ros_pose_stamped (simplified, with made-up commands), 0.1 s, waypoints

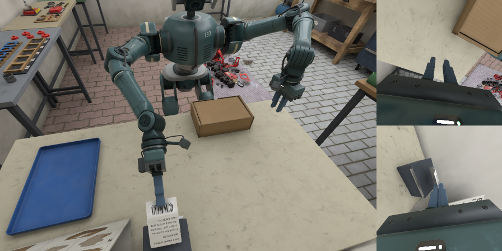R 806 -253 158, 91 -3 -42, 42 -1 91, 0. L 526 242 142, 0 1 -100, -98 -20 0, 20. Base. Camera 985 -225 618, -66 15 -73, 21 98 1
right_pose: {position: {x: 0.8059, y: -0.2533, z: 0.1584}, orientation: {x: 0.604, y: 0.589, z: 0.372, w: 0.387}}
right_gripper: {position: 0.0001}
left_pose: {position: {x: 0.5255, y: 0.2417, z: 0.1422}, orientation: {x: -0.775, y: 0.632, z: 0.003, w: 0.002}}
left_gripper: {position: 0.0202}
base: {forward: 0.0000, left: 0.0000, turn_left: 0.000}

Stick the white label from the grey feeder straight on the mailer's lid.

right_pose: {position: {x: 0.8075, y: -0.2535, z: 0.1689}, orientation: {x: 0.606, y: 0.587, z: 0.370, w: 0.388}}
right_gripper: {position: 0.0000}
left_pose: {position: {x: 0.5252, y: 0.2418, z: 0.1427}, orientation: {x: -0.775, y: 0.632, z: 0.003, w: 0.002}}
